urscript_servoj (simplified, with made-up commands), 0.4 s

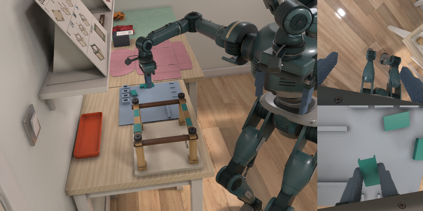R joints 84 105 -88 105 90 -85 21, 288 -556 84, 0 0 -100, -37 -93 0, 27. L joints 144 33 -119 78 -48 104 -141, 450 214 398, 0 0 -100, 0 -100 0, 110. Torso joints 334. Base. Camera 1086 547 840, -51 -66 -55, -76 65 -8
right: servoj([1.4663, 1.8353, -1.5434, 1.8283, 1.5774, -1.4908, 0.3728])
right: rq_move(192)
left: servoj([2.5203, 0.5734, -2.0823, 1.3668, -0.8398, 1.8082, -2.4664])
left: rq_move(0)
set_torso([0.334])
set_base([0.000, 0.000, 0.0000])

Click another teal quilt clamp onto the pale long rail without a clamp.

right: servoj([1.4919, 1.7109, -1.4013, 2.0085, 1.6238, -1.6472, 0.3844])
right: rq_move(255)
set_base([0.000, 0.000, -0.0001])
